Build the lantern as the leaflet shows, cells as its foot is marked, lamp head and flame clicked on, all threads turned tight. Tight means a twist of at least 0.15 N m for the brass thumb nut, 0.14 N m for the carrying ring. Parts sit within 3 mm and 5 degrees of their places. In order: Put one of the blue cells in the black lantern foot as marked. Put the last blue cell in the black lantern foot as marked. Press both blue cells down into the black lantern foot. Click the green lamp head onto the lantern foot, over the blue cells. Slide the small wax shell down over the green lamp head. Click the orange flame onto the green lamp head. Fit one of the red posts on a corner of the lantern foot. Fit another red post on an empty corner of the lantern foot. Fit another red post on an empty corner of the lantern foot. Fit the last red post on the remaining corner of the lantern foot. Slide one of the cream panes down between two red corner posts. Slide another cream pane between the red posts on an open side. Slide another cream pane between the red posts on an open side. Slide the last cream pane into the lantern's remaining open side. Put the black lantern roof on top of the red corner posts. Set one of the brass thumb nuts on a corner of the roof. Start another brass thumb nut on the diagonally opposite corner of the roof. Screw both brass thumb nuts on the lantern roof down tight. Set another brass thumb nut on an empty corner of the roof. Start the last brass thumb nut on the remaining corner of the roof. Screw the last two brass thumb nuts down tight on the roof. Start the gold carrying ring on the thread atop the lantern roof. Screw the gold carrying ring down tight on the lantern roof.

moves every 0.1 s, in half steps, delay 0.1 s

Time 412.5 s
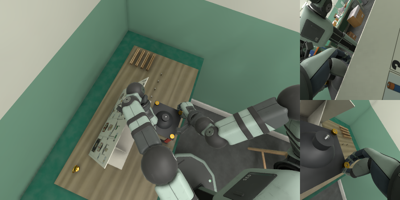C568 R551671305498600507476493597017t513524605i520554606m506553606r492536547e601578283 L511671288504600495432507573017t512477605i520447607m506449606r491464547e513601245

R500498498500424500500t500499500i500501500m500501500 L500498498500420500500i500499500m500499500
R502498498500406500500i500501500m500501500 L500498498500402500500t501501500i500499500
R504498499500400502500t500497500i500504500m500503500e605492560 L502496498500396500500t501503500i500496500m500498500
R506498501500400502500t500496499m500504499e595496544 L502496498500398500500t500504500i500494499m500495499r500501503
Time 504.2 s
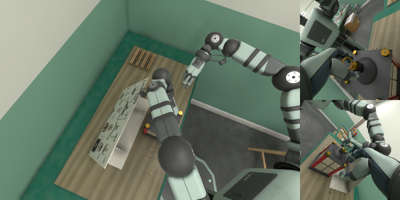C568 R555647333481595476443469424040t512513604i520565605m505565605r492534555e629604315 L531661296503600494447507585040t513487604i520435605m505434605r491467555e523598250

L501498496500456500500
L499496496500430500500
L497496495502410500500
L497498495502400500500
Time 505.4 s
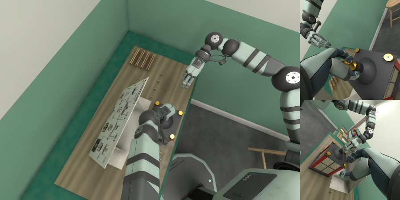C568 R554647333481595476443469424040t512513604i520565605m505565605r492534555e629604315 L531661295504600504440506421040t513487604i520435605m505434605r491467555e501580212

L502498500500398500500
L502498500500398500500
L502498500502398500500e576456546
L502498498502398502500
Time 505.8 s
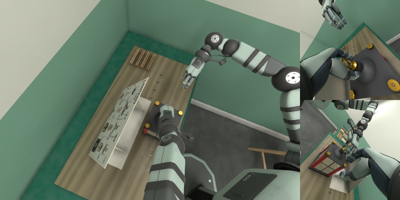C568 R554647333481595476443469424040t512513604i520565605m505565605r492534555e629604315 L530661295499600506509506401040t513487604i520435605m505434605r491467555e512571215

L504498499500398500500
L504498501500396500500
L502498500500396500500
L500500498502402500500
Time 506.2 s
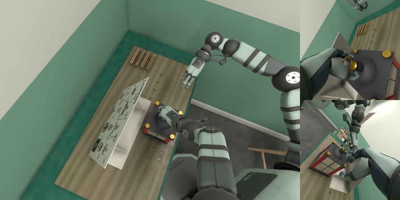C568 R555647333481595476443469424040t512513604i520565605m505565605r492534555e629604315 L531660295494600504573507432040t513487604i520435605m505434605r491467555e537567230

L500500498502412500500
L500500498500430500500
L499500496500452500500
L499498496500474500500
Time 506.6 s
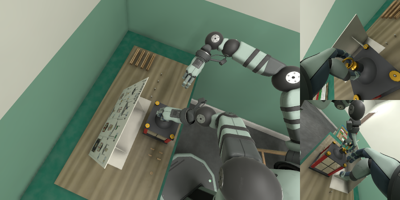C568 R555648333481595476443469424040t512513604i520565605m505565605r492534555e629604315 L531661295492600502597508477040t513487604i520435605m505434605r491467555e549572239

hold
hold
hold
L498500498t500499500i500501500m500502500
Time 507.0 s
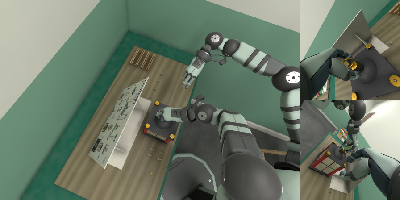C568 R555647333481595476443469424040t512513604i520565605m505565605r492534555e629604315 L531660295492600502598508481040t513487604i520435605m505434605r491467555e550572240

Lt500495500i500504500m500505500
Li500505500m500505500
Lt500495500m500506500
Lt500496500i500504500m500506500
Lt500496500i500504500m500506500
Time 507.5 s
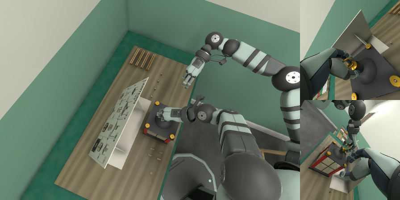C568 R555647333481595476443469424040t512513604i520565605m505565605r492534555e629604315 L531661295492600502598508481030t513482604i520439605m505441606r491467555e550572240

Lt499496500i500504500m500506500
L500500498500504500500t499496500i500504500m500506500
L500500498500514498500t500496500i500504500m500500499
L501500496500528498500t500501500i500504500
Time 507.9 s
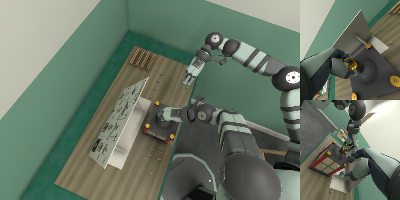C568 R555647333481595476443469424040t512513604i520565605m505565605r492534555e629604315 L531661295492600502597508479022t512479605i520444605m505445606r491467555e549572239

L501500496500552500500t500495499i500501500m500505498e457482472
L499500496500574500500t500490497i500504499m500509498r500499498
L499500496502586500500t500491498i500503499m500507499r500500497
L499500496502588500500t500491498i499504499m500506498
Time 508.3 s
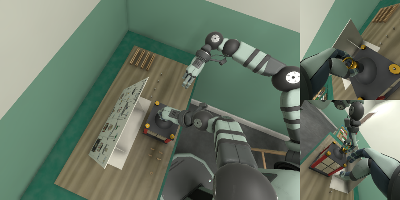C568 R555647333481595476443469424040t512513604i520565605m505565605r492534555e629604315 L531661295494600504581507441019t513477604i520444605m505446606r491466554e537567231

L501500496500588500500t500490498m500506498r500500498
L500500498500586500500t500490497i499505498m500507497r500500498
L500500498500586500500r500500498
L500500498500582500500i500504499r500500498
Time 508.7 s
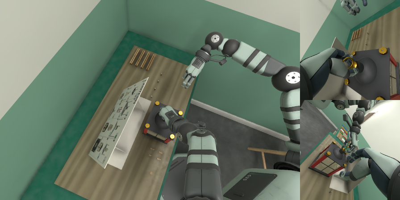C568 R554647333481595476443469424040t512513604i520565605m505565605r492534555e629604315 L530661295497600506531507405019t513477604i520445605m505446606r491466551e517569218

L500498498500564500500r500499498
L500498498502544500500
L503498497502524500500
L503498497500508500500t499491498r500499498
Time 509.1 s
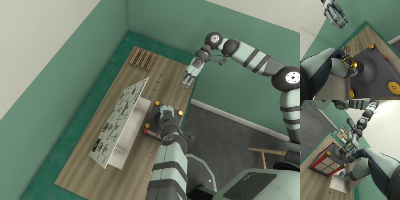C568 R554647333481595476443469424040t512513604i520565605m505565605r492534555e629604315 L530661295500600507490507401019t514477604i520445605m505446605r491465549e507574212

hold
Lt499489497
L503498497500504500500r500499499
L502498498500520500500t499488497i499505499m500508497
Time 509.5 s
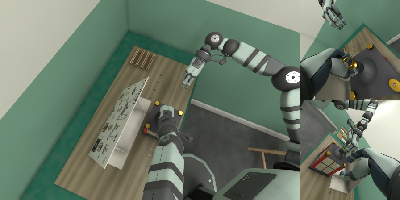C568 R554647333481595476443469424040t512513604i520565605m505565605r492534555e629604315 L530661295500600507488507401019t514477604i520445605m505446605r491464547e507574212

L502500498500542500500t499486496i499506498m500509496
L500500498500566500500e466536498
L500498498500582500500t500491498i499503499m500507498
L500498498500580500500
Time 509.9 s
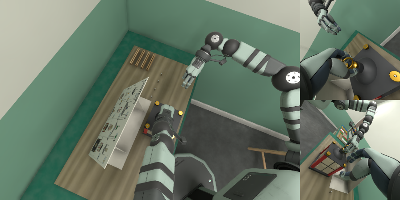C568 R554647333481595476443469424040t512513604i520565605m505565605r492534555e629604315 L530661295503600506455506411019t513477604i520445605m506446605r491464547e501580212

L501498496502564500500
L501498496500536500500
hold
hold
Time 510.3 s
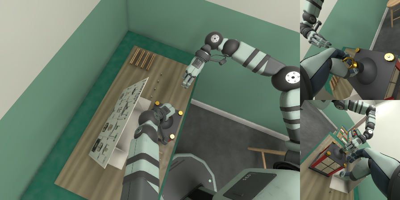C568 R554648333481595476443469424040t512513604i520565605m505565605r492534555e629604315 L530661296505600504425506434019t513477604i520445605m506446606r491464547e501582215

hold
L503500497500520500500t499489497i500504499m499508497
L503500497500544500500t499488497i500505499m499509496
L500500498500568500500t499486496
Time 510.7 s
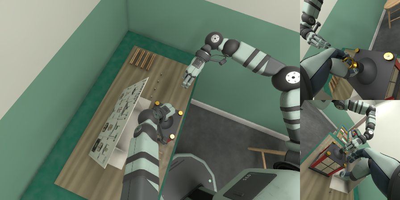C568 R554647333481595476443469424040t512513604i520565605m505565605r492534555e629604315 L531661295505600504419506442019t513477604i520445605m505446606r491464547e501583218

L500498498500582500500t500486496m500509496
L502498498500578500500
L503498497500562500500t499491498i499503499m500507497
L501498496500536500500
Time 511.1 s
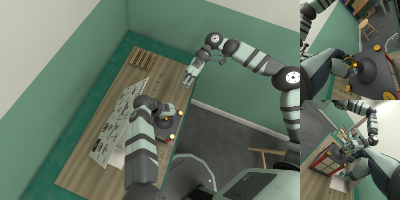C568 R554648333481595476443469424040t512513604i520565605m505565605r492534555e629604315 L531661296507600500401506491018t514477604i520445605m505447605r491464547e506587229

Lt497490497
Lt497488497i499505499m501507497
Lt497487496m501508497
L501498496500502500500t497484495i499507498m500510496
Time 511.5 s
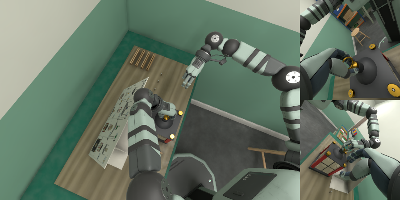C568 R554647333481595476443469424040t512513604i520565605m505565605r492534555e629604315 L531661296506600499400506501019t515477604i520445605m505447605r491464547e507588231

L501498496500506500500t497480493i499509497m500512495
L501498496500514500500t497479493
L501498496500522500500
L501498496500528500500
